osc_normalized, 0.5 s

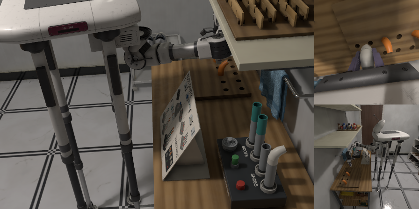R 685 163 195, 0 0 -100, 20 98 0, 34. Base. Camera 47 -1393 1091, 15 80 -58, 97 -23 -7

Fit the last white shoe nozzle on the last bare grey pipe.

[-0.265, -0.710, 0.091, 0.003, 0.004, -0.013, 0.57, 0.000, 0.000, 0.000]
